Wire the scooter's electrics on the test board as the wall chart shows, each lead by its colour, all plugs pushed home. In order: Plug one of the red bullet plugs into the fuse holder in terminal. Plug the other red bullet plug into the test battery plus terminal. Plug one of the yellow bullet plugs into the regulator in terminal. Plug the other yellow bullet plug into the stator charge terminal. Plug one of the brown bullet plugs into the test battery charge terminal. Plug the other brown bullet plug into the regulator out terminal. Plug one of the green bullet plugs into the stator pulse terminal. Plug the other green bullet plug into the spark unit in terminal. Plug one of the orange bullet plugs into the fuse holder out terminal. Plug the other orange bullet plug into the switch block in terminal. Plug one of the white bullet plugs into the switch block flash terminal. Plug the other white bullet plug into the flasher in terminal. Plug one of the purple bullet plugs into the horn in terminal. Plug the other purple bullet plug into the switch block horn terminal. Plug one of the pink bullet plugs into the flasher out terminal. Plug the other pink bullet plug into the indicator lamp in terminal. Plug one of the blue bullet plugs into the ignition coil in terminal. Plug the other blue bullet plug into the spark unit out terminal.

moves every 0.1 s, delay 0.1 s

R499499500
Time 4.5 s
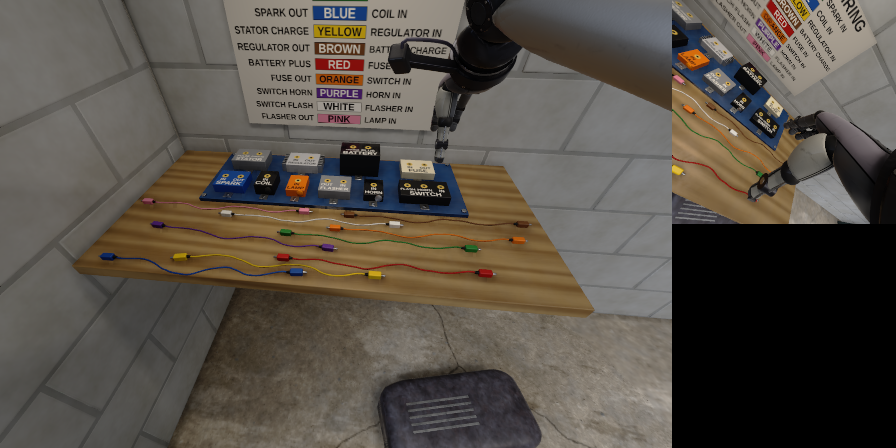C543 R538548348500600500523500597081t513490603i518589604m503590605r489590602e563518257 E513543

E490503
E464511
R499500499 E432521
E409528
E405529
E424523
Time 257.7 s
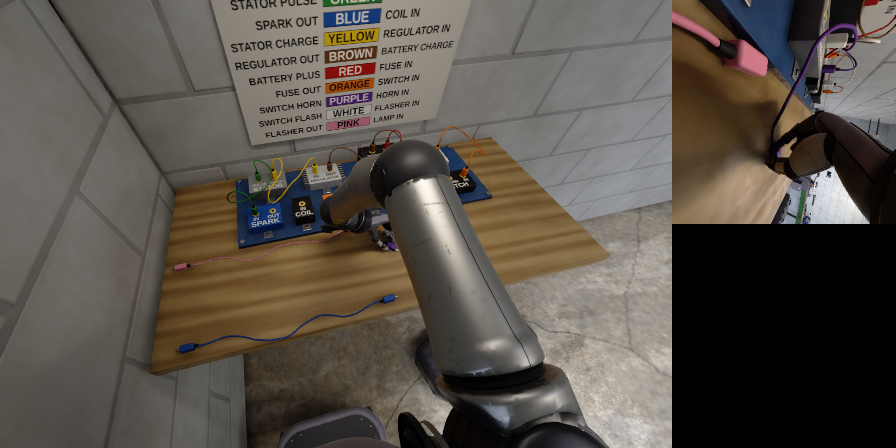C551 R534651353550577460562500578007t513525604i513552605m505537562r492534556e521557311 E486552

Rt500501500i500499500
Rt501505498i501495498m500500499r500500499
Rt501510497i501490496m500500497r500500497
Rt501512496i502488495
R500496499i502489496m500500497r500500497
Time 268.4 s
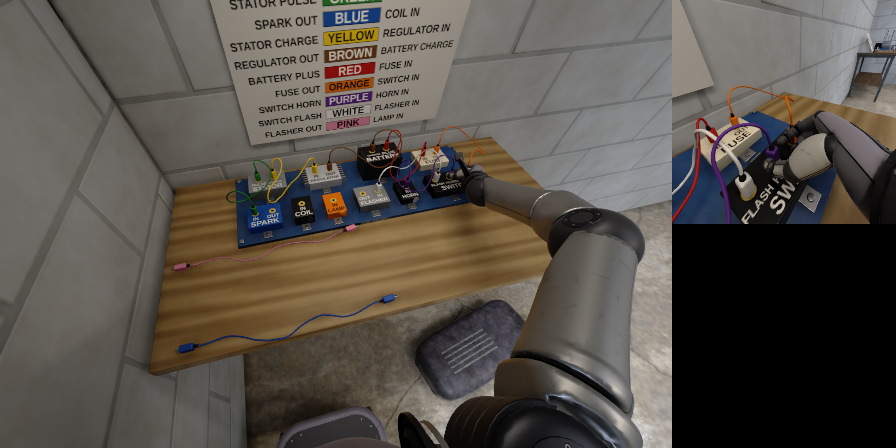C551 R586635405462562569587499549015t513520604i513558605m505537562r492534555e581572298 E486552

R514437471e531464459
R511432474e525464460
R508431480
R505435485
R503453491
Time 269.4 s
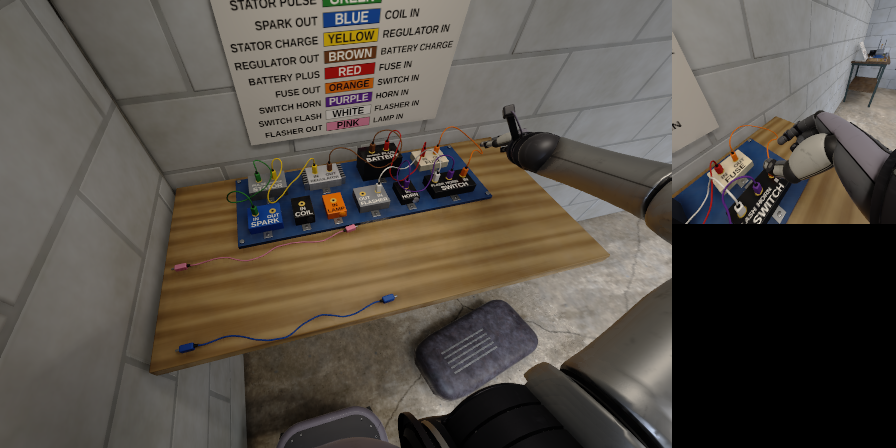C551 R593601393462562569587500549015t513520604i513558605m505537562r492534555e592551281 E486552

hold
hold
B500499501
B499496508
B498489521
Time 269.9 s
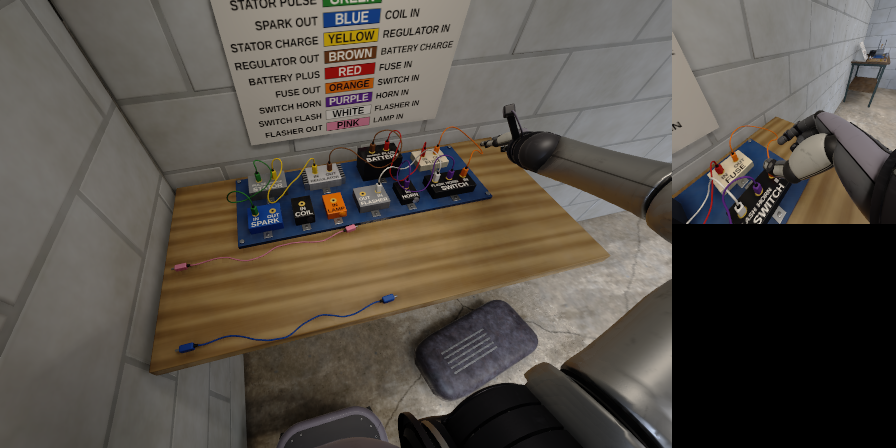C551 R593601393462562569587500549015t513520604i513558605m505537562r492534555e592551281 E486552

B496481536
B495474550
B494469561
B493465569
B493462573
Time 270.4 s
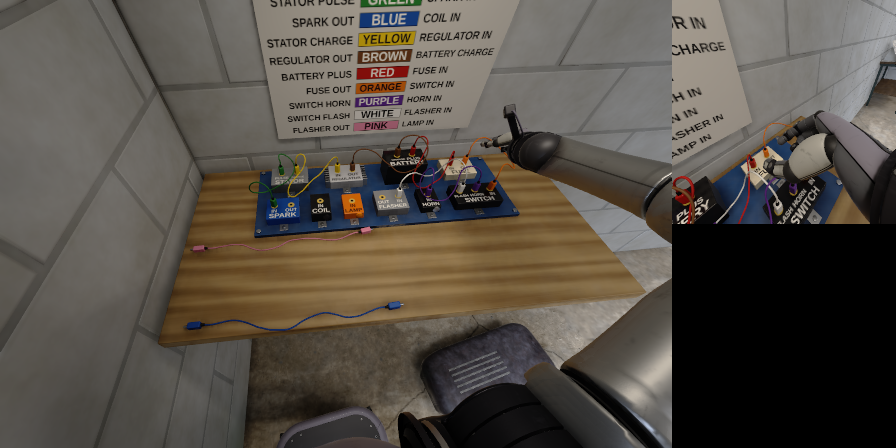C551 R593601394462562569587500549015t513520604i513558605m505537562r492534555e592551279 E486552

B493461574
B493463572
B494466566
B495471556
B496478544
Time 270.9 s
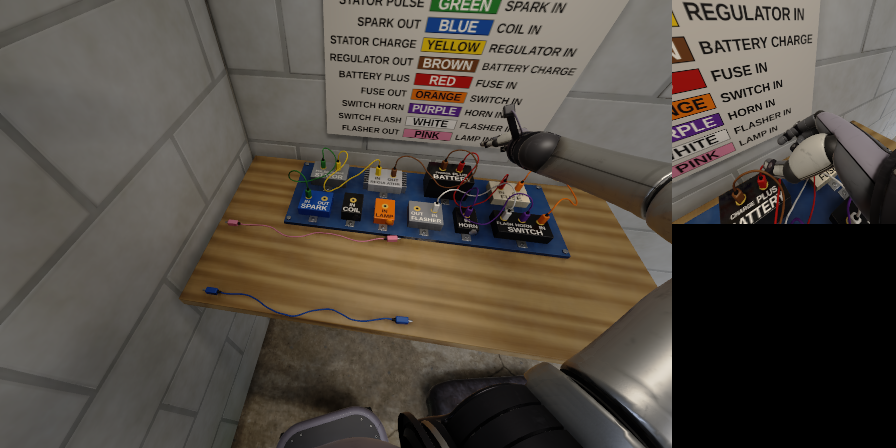C551 R593601393462562569587500549015t513520604i513558605m505537562r492534555e592551279 E486552

B497485530
B498493515
hold
hold
hold
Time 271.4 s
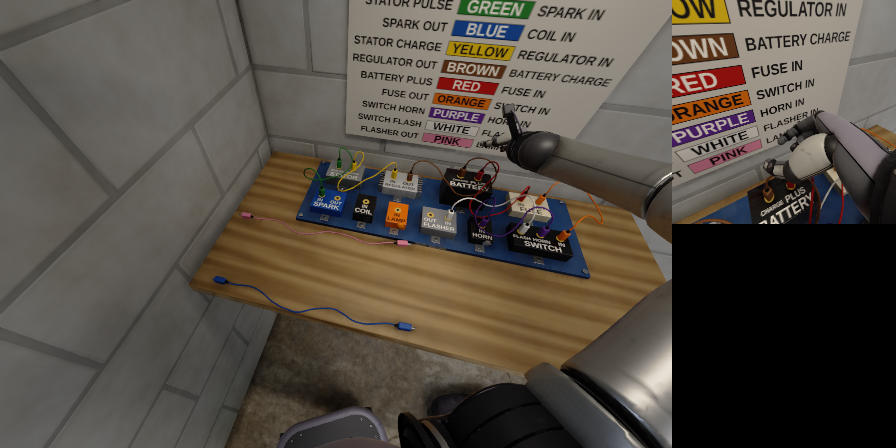C551 R593601393462562569587500549015t513520604i513558605m505537562r492534555e592551280 E486552

hold
R491490499499496500500
R478481497499492499500
R457478494498488498500
R441484491498487498500
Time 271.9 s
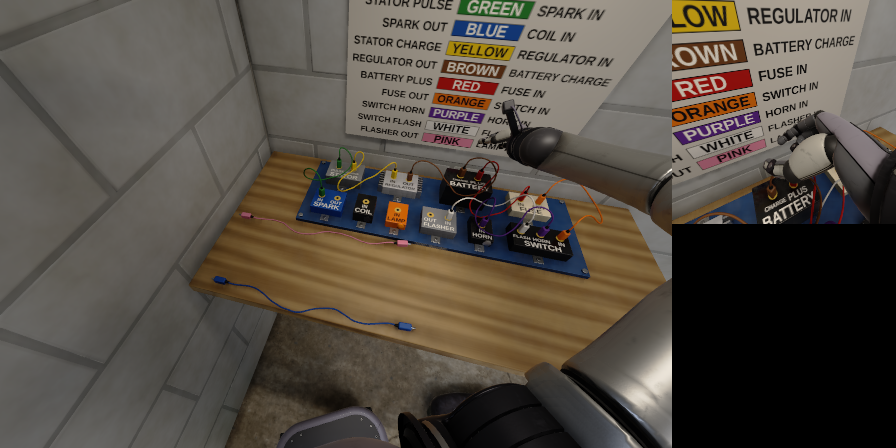C551 R591599393460562567586500551015t513520604i513558605m505537562r492534555e591549280 E486552

R431492490497487498500
R425499489498487498500
R423504489498487498500e493497508
R422508488498488498500e492500512
R422511488498488499500e488500516
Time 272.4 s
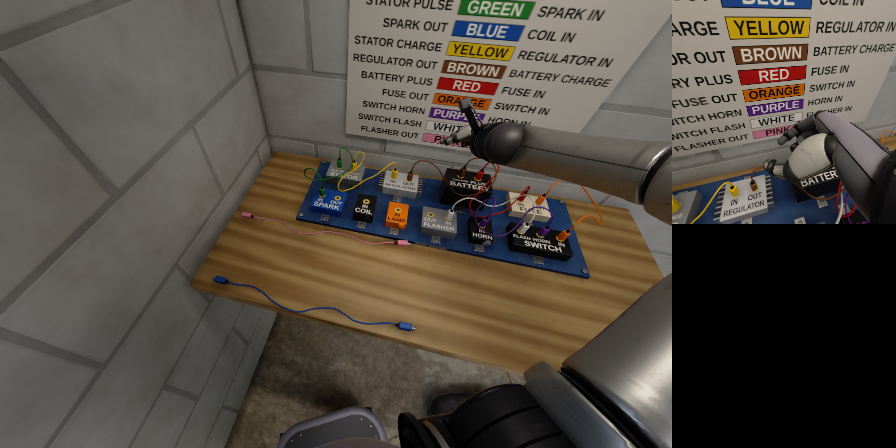C551 R563596389450565557575500566015t513520604i513558605m505537562r492534555e588543281 E486552

R422513489498489499500e484499520
R422515489498489499500e480499523
R422516489499489498500
R423517489499489498500
R423519489499489498500
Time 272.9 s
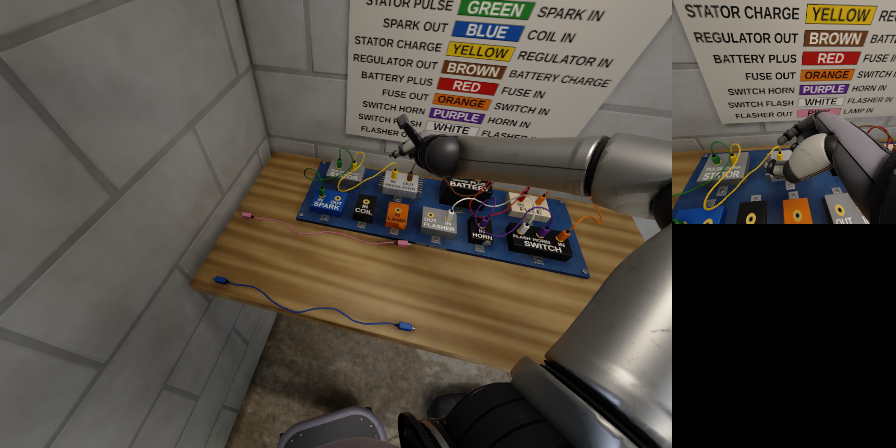C551 R533602385444568547564500576015t513520604i513558605m505537562r492534555e582543289 E486552

R423520489499489499500
R423522489499489499500
R424523489499490499500
R424524489499490498500
R425525489499490498500
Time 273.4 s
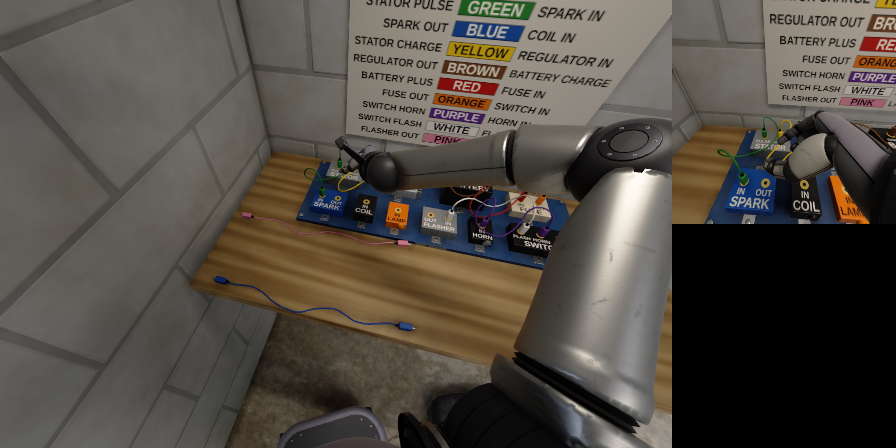C551 R503610381439570538553500585015t513520604i513558605m505537562r492534555e568543300 E486552

R425526490499490498500e450514524
R426528490499490498500e449519522
R426530490499490499500
R428533490499490498500
R429535491499490498500
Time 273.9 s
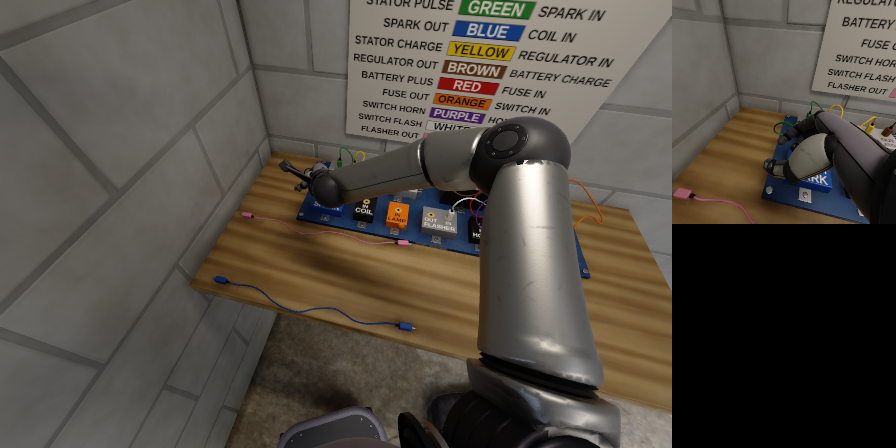C551 R478620378437572530543500590015t513520604i513558605m505537562r492534555e548548310 E486552

R433539492499490498500
R439541493499490498500
R451541494500492499500
R464538496500494499500
R479526498
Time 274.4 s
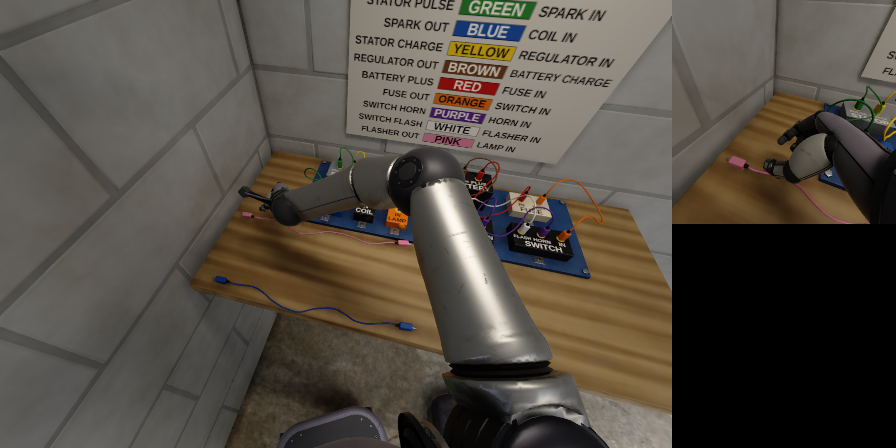C551 R452637375436574520530500596015t513520604i513558605m505537562r492534555e527560313 E486552

R489514499
R496505499
hold
hold
hold
R489505503500498500500
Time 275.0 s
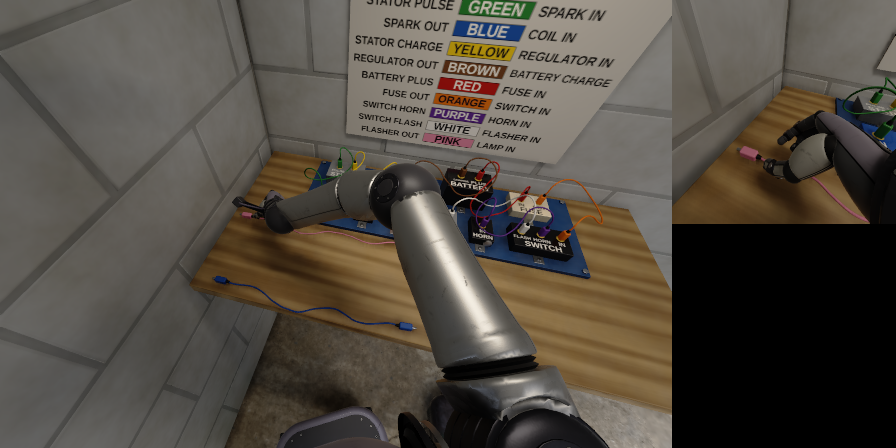C551 R448642375436574518528500596015t513520604i513558605m505537562r492534555e522567313 E486552

R478511507500496500500
R472517508500495500500
R474519508
R482518505
R489516502
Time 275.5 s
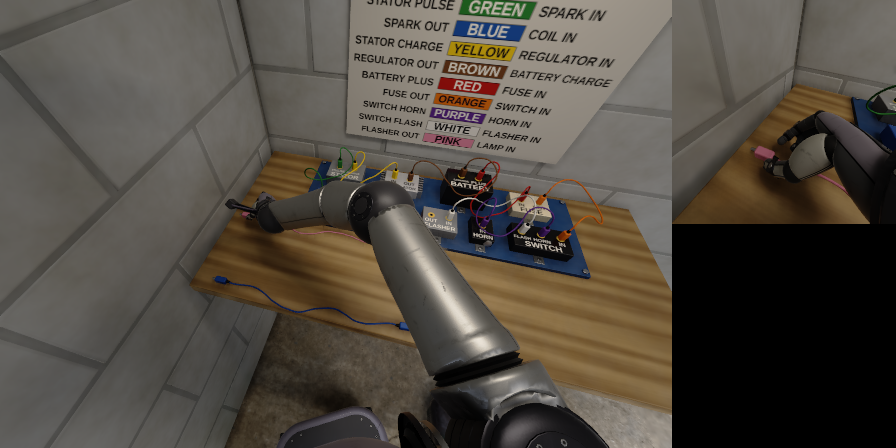C551 R440647377435575515523500597015t513520604i513558605m505537562r492534555e515573312 E486552

R495511500
hold
hold
hold
hold
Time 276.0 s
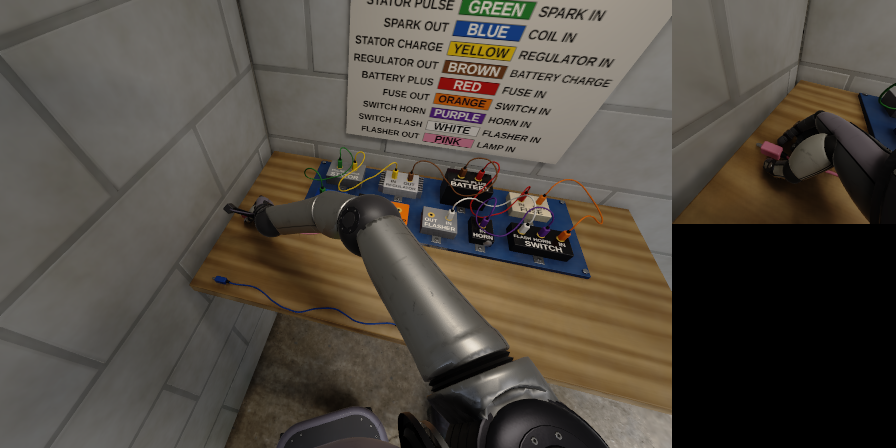C551 R438651378435574515523500597015t513520604i513558605m505537562r492534555e511578310 E486552

R499499499500499500500t500503500i500496500
Rt500504500i500495500
Rt500504500i500495500
Rt500504500i500495500
Ri501495500
Rt500503500i501495500
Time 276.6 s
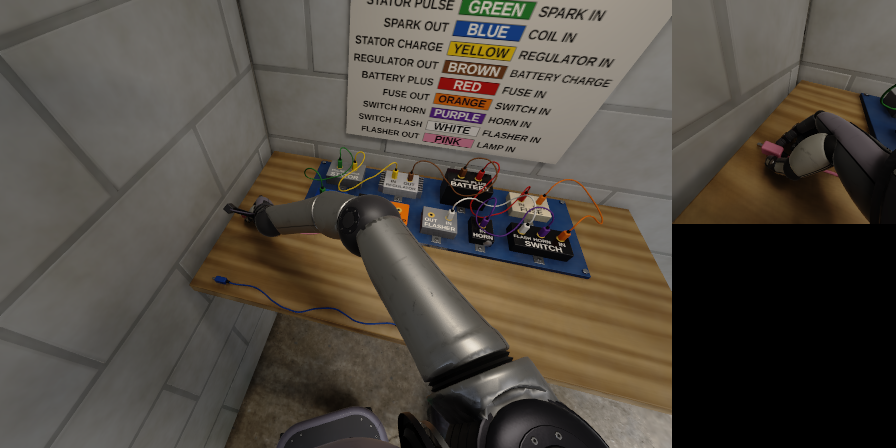C551 R438651378435574515522500597007t513525604i513552606m505537563r492534555e511578310 E486552

Rt500503500i501495500
Rt500502500i500497499
Rt500506498i500493497m500500498r500500499
Rt501511496i502489495m500500497r500500497
R500498499t501512496i502489496
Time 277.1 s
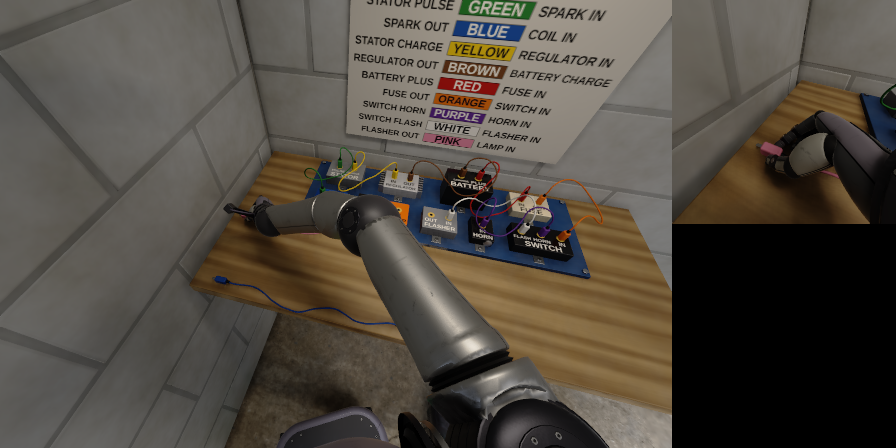C551 R438651378435574515522500597004t513526604i513549605m505537562r492534555e511578310 E486552

R500493499t501513496i502489496m500500497r500500498
R500487499r500500498
R500478499m500500497r500500498
R500472499r500500498
R500476499
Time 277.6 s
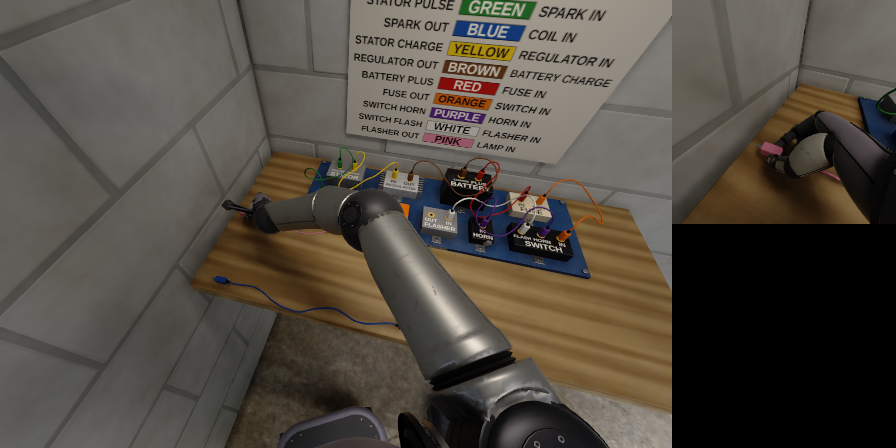C551 R438647378435574515522500597003t513527604i514549605m505537557r492534551e512575311 E486552

Rm500500498r500500498
hold
R500497499
Rm500500498r500501498
hold
hold
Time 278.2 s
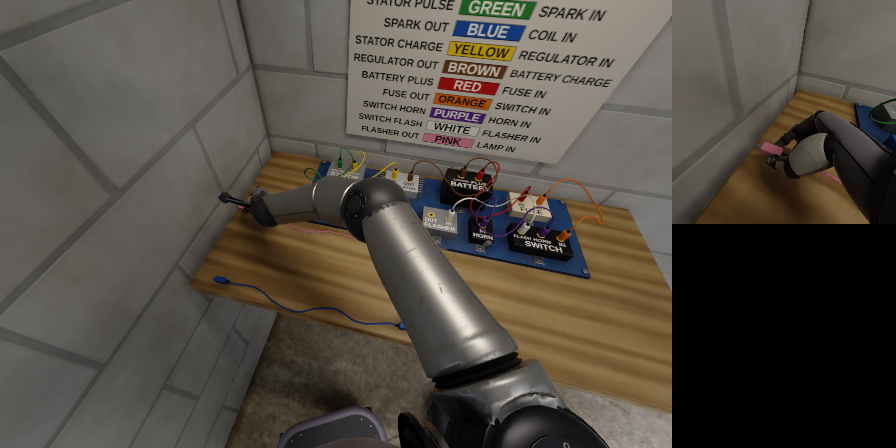C551 R438642378435574515522500597003t513527604i514549605m505537554r492535548e513570311 E486552

hold
R504494490499495493500t502512496m500501499r499501499
R511488481498490485500e503468498
R524483474498486478500e507451495
R538481472498484475500
R549480474498483474500
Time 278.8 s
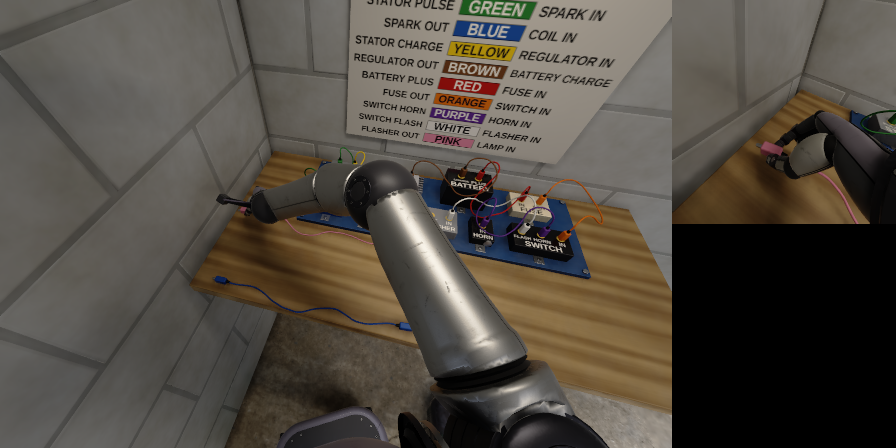C551 R442640372445583508513499599004t513527604i514549605m505538553r491536546e514563311 E486552

R557480476499483473500
R562481478500483473500
R566481479502484474500
R568482481503484475500
R569483482503485475500
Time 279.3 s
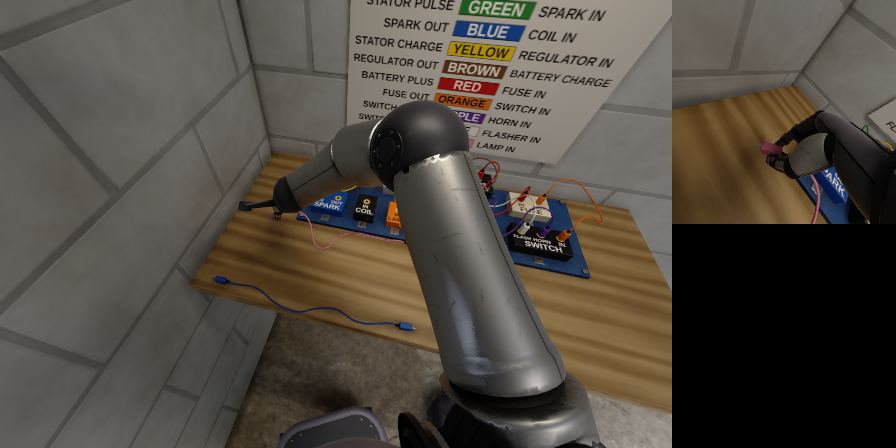C551 R465633364477597500490498599004t513527604i514549605m505538553r491536546e519542305 E486552

R570485484504485476500
R571486485505485476500
R572487487506485476500e530474483
R572488488507485477500e534478485
R572489490508485477500
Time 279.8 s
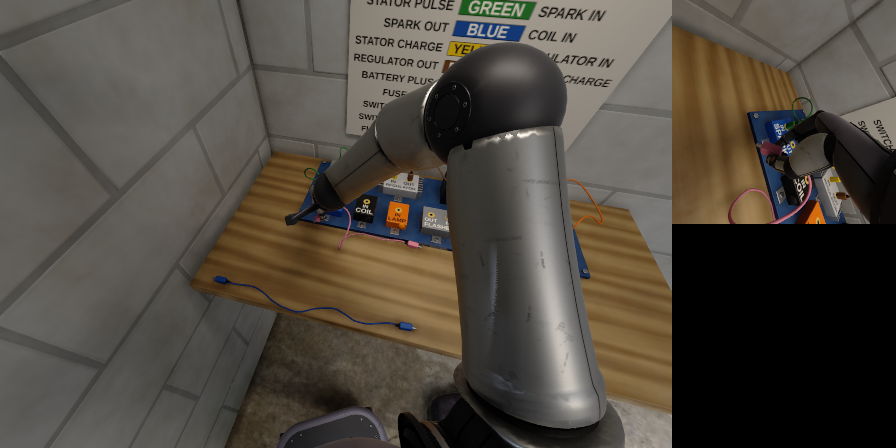C551 R494627359508600505469498595004t513527604i514549605m505538553r491536546e528528298 E486552

R572490492509485478500
R572491493510485479500
R573492495511485479500
R573494498512486480500
R572496501513486480500e556506489
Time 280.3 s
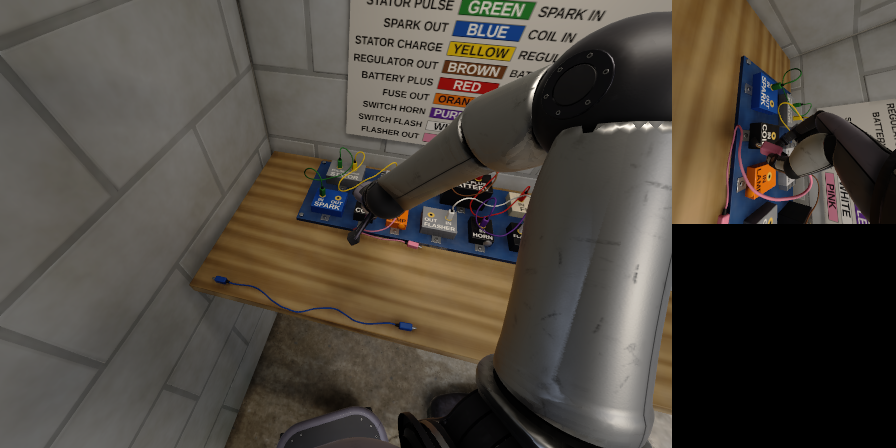C551 R523623357533592522450498587004t513527604i514549605m505538553r491536546e544522293 E486552

R571499505514486480500e559513489
R570503509515485481500e559520490
R567508516515485482500e556528493
R561512523515486483500e551534497
R549516528511490488500e538536503
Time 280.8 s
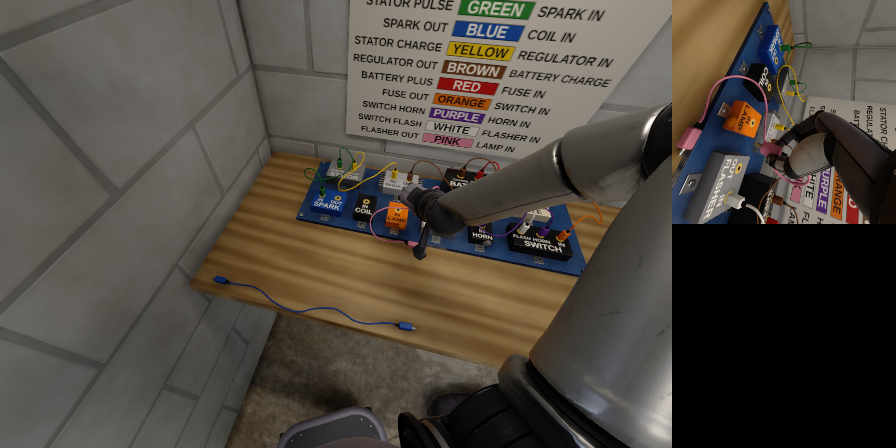C551 R551623362547575546433497575004t513527604i514549605m505538553r491536546e566527289 E486552

R536517530e525533508
R521513523503498496500e513523508
Re506513505
R503502505
hold
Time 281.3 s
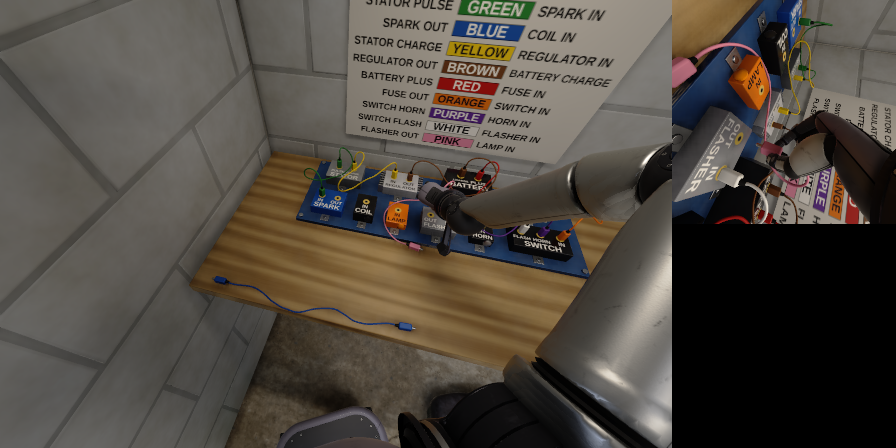C551 R562629371550567554428497570004t513527604i514549605m505538553r491536546e576538290 E486552

hold
hold
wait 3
R498499500
hold
hold
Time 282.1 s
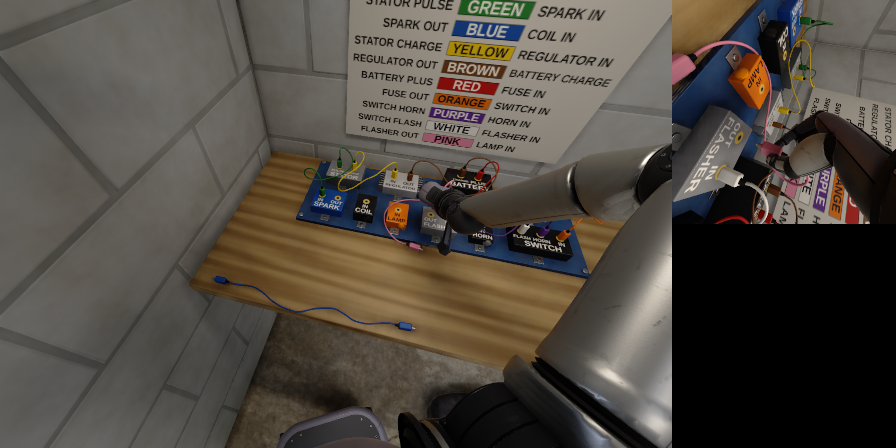C551 R562628371551567554428497570004t513527604i514549605m505538553r491536546e577539291 E486552

hold
hold
R500506499
R500513499500500499500
R500517499
R499517499
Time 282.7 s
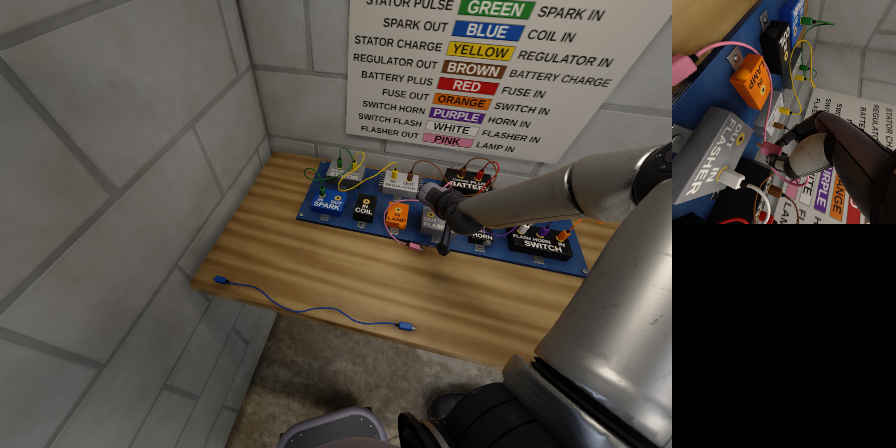C551 R562630371551567555428497570004t513527604i514549605m505538553r491536546e577540292 E486552

R499513499
R499509499
R499507499
R499506499
hold
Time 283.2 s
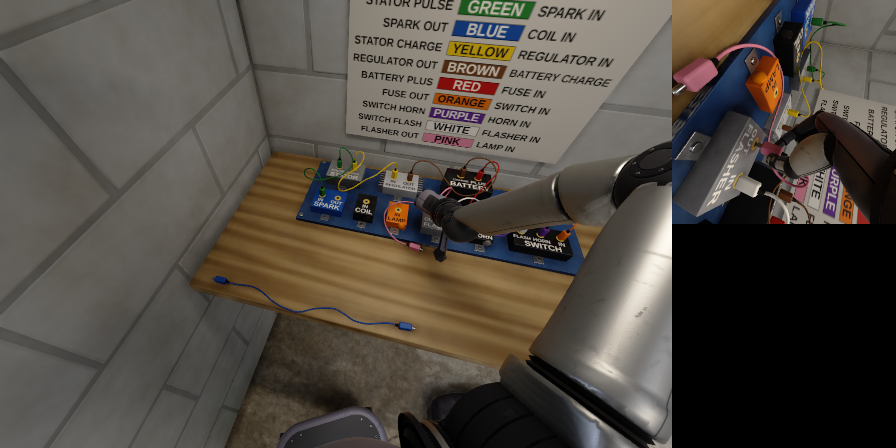C551 R562635371551566554428498570004t513527604i514549605m505538553r491536546e577544294 E486552

hold
hold
hold
R500502500501505501500t504517494i503482493r500500501
R501503499501509502500t505521491i504479490
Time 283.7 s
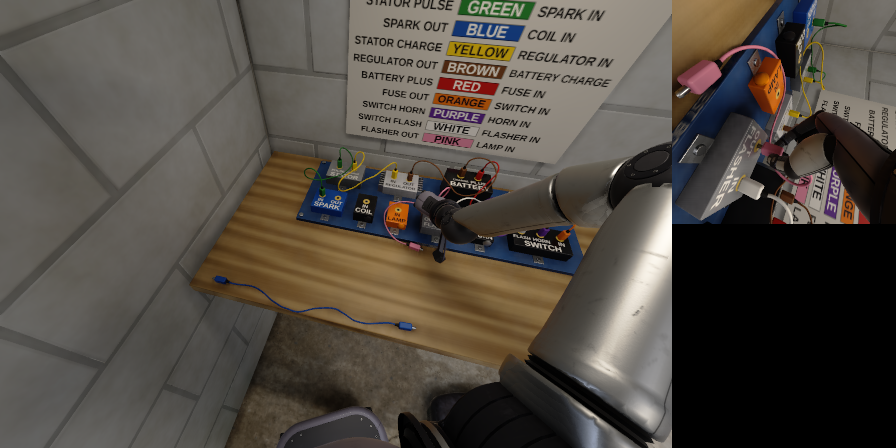C551 R562636371551566555428498570003t512528604i514549605m505538553r491536546e577544295 E486552

R501505499502504503500t505522491i504478490
R502505498503494503500
R503506497503485503500
R504507497502481503500
R504506497501485502500
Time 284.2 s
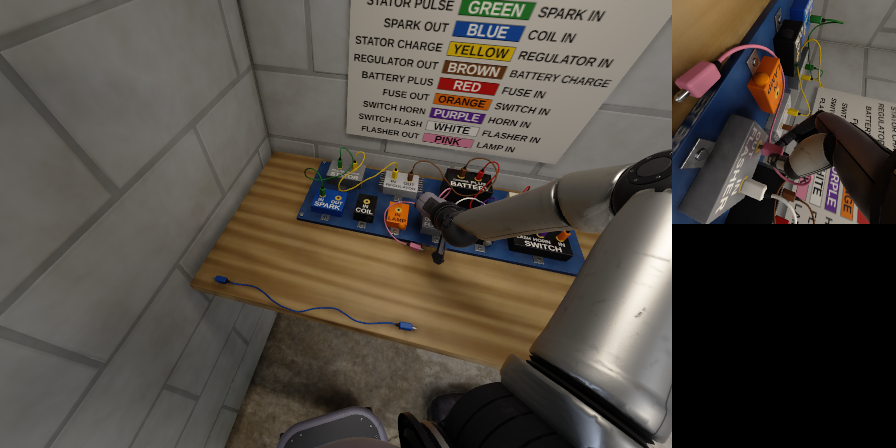C551 R563637371549566557428493569003t512528603i513549605m505538553r491536547e580547294 E486552

R502506498
hold
hold
hold
hold
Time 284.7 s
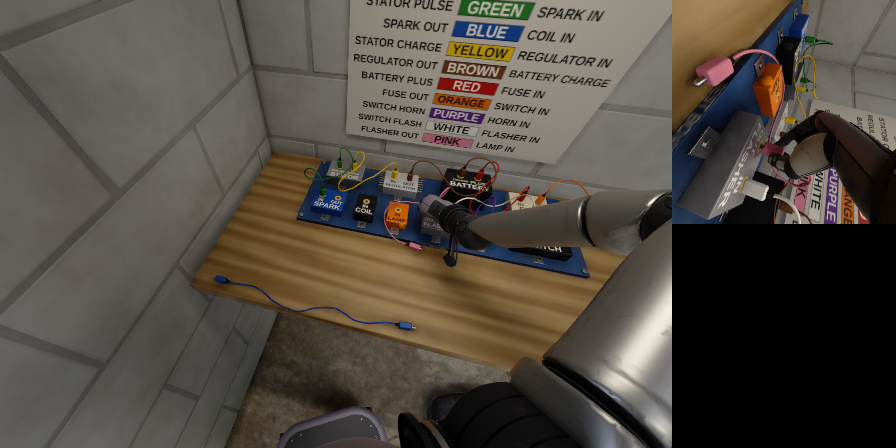C551 R563637371540566564420491559002t511529603i513549605m505538553r491536547e587551289 E486552

R500506500500508501500t506523491i505475488
R499507500500515501500t507524490i506474487
R498508500500522501500t507524489i506474486
R498509499500522501500e475497522
R500509498500511501500
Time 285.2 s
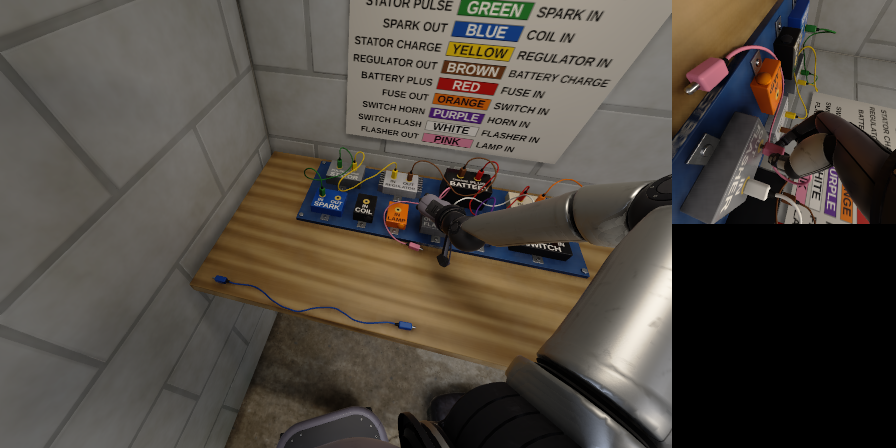C551 R563637372546565560427489568002t511529603i513549605m505538553r491536547e583549293 E486552

R503509497499496501500
R504509498499484500500
R503506499499480499500
R501506499498490498500
R499505501496503498500
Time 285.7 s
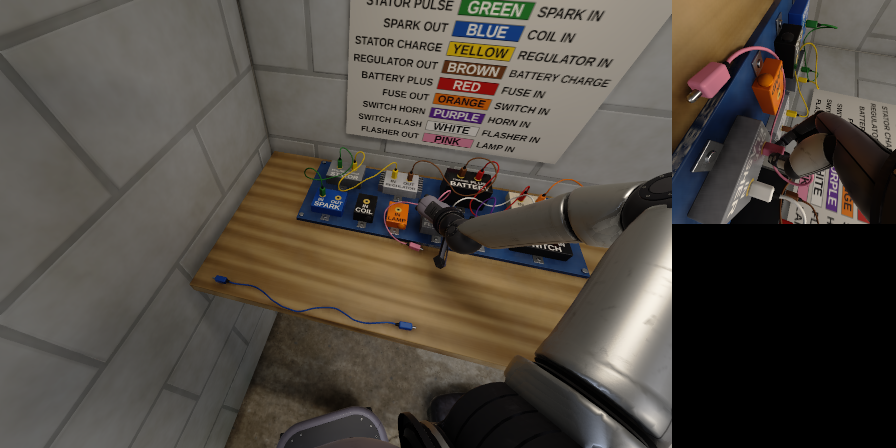C551 R563638371544565562426488566002t512529603i513549605m505538553r491536547e584551292 E486552

R497500502493509495500
R496496502491508492500
R497495502492504493500
hold
R499501499501501500500
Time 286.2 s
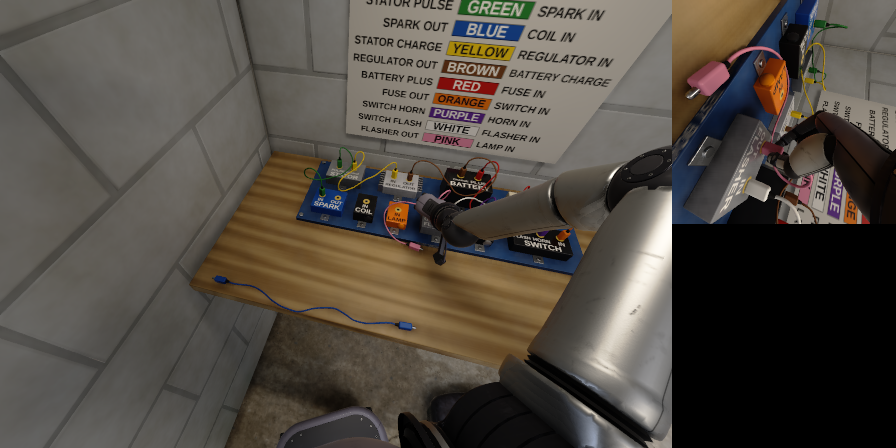C551 R563638371551567555428498569002t514528603i513549605m505538553r491536547e577545295 E486552

R500505498504500503500
R501506498505500504500
hold
hold
hold
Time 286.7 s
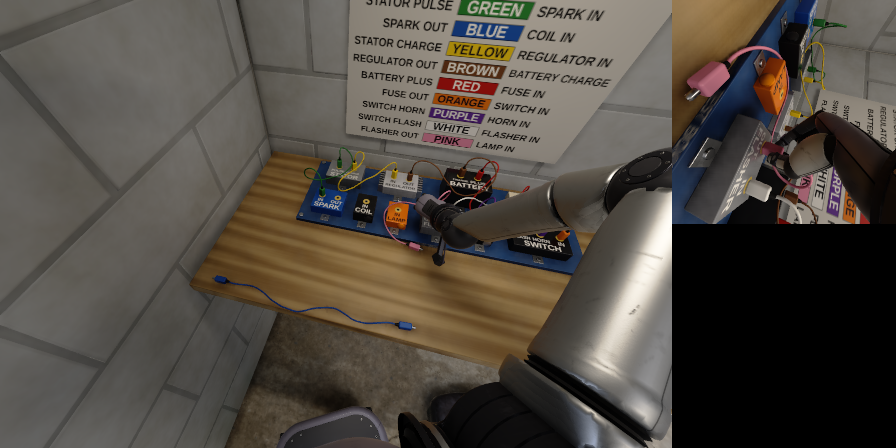C551 R563638371550566557428494570002t513529603i513549605m505538553r491536547e578547295 E486552

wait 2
Rt503513496i502486495
Rt501500500i500499500
Rt500498500i500501500
Rt501497500i500502500
Rt501497500i500503500
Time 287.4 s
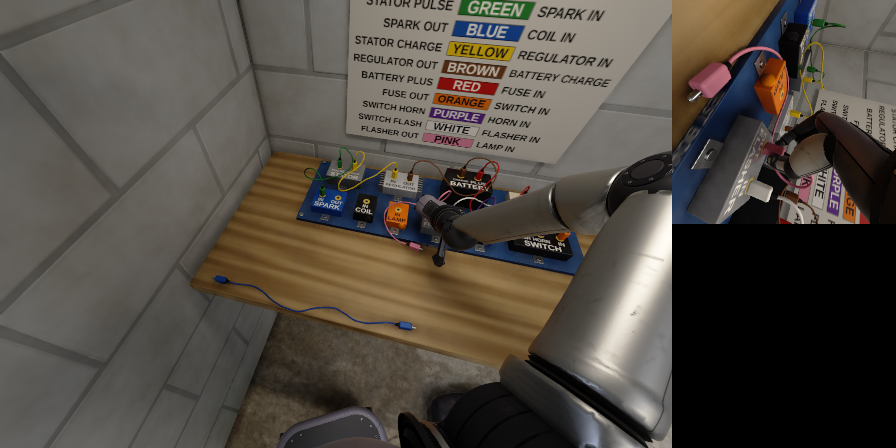C551 R563639371549566557428494569005t512527604i513551606m505538553r491536547e579547295 E486552

Rt500494500i499506499m500500502r500499502
Ri500506500m500499505r500499504
Rt500497501i500504500m500499504r500499504
Rm500499505r500499505
Rm500500504
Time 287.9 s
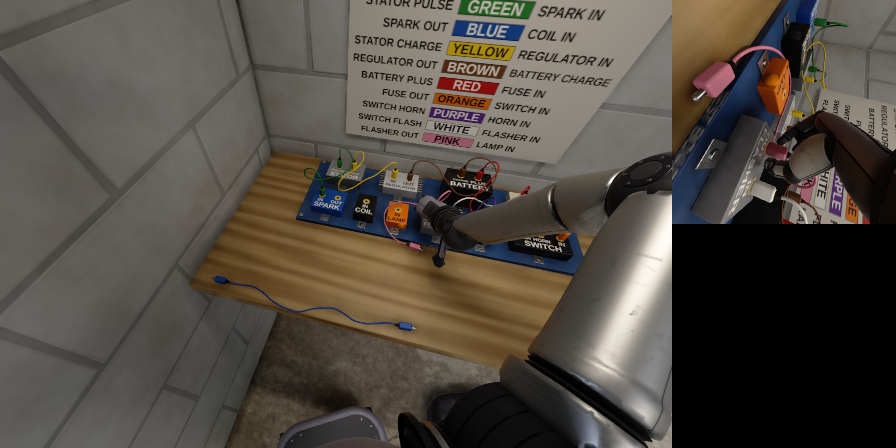C551 R563639371549566557428494570014t513521604i513558605m505537557r491535551e579548295 E486552

R498498499499500499500m500500504r501499503e501499499
R498495500498500498500m500500502
R494489495497500497500m500500502
R487480488
R480474480498505499500
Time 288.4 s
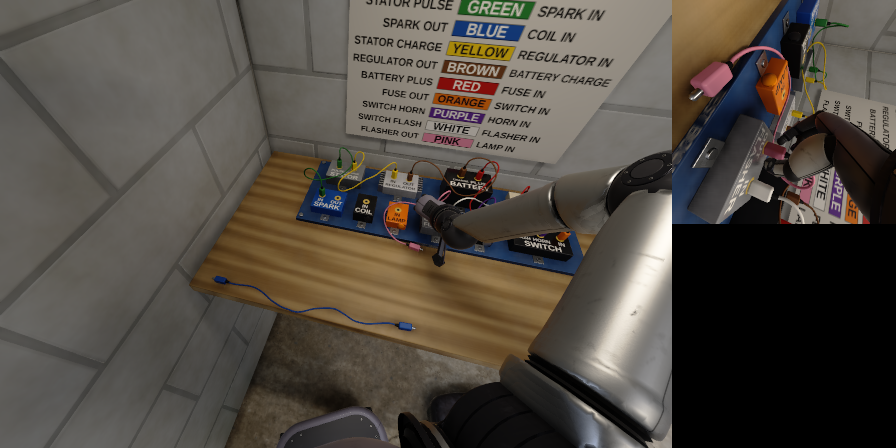C551 R562638371550566555428496570014t513521605i513558605m505537561r492534555e578546295 E486552

R476473474497514502500
R477476473496523504500
R479483474496529505500e456470505
R483489478496533505500e457479508
R485494480496534505500
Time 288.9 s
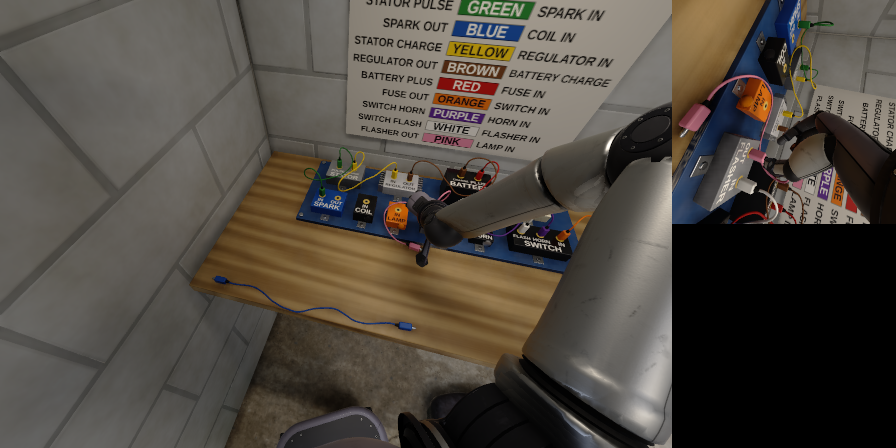C551 R555630362557570543442497582014t513521605i513558605m505537562r492534555e567534294 E486552

R488499483496535506500
R489502484496535507500
R490505485497535507500
R491507487498535507500
R492510488499535508500e486511512
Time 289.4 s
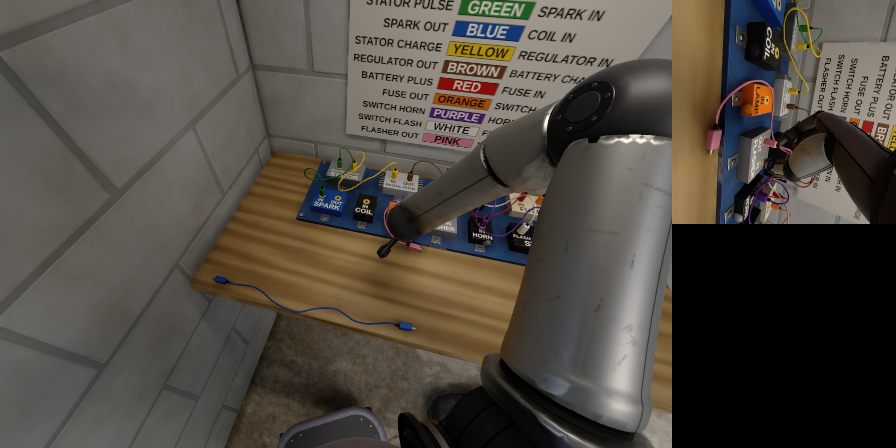C551 R551629355563577511485498599014t513521605i513558605m505537562r492534555e553530298 E486552

R494512489500534508500e491515513
R495516490500533507500
R496521492500530506500
R497521494501523505500
R498515496501514503500
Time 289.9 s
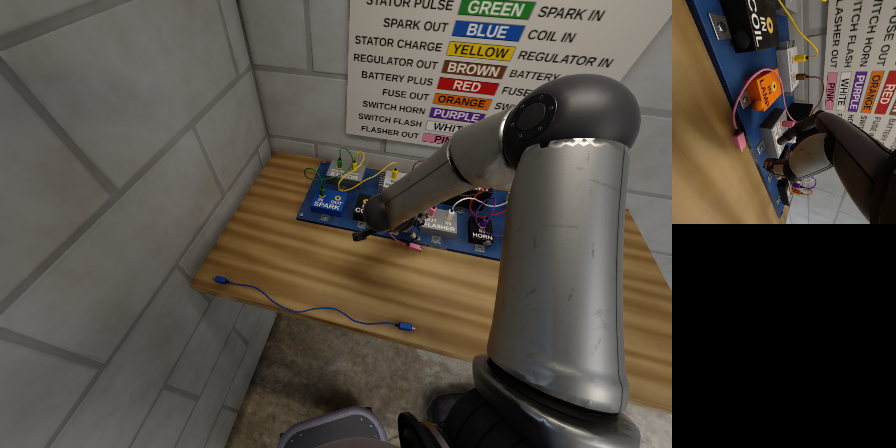C551 R548635350554582484530500595014t513521605i513558605m505537562r492534555e548536303 E486552

hold
hold
hold
hold
R499499500
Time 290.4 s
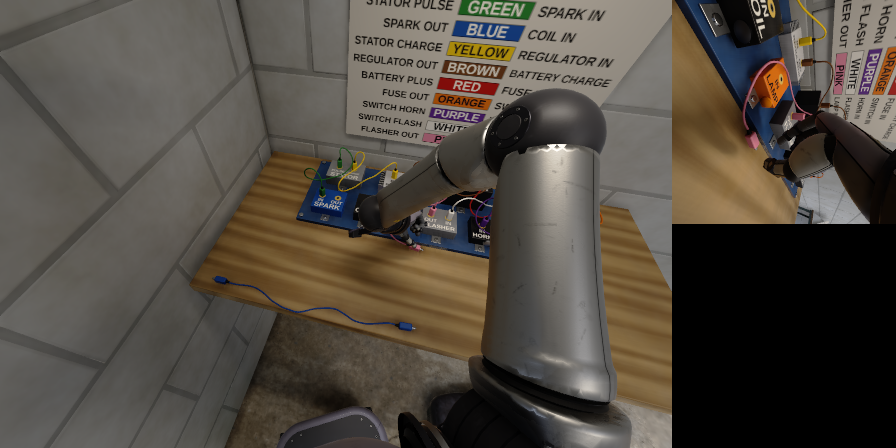C551 R548639349549584478541500591014t513521605i513558605m505537562r492534555e547539305 E486552

R499503501
R499511503
R499517504500499500500
R499520503
R499518502
R500515501
